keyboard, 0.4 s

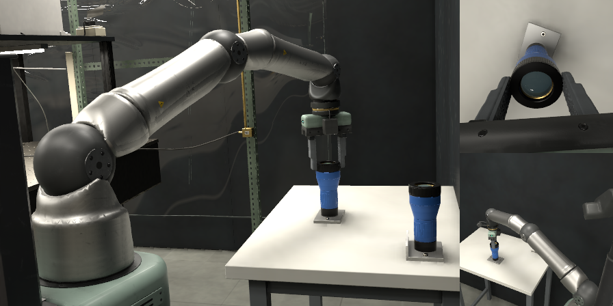R 220 273 1397, 0 100 0, 99 0 11, 58. Base. Camera 410, -1 16 99, 100 7 0

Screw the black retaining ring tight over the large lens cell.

> e36 z15
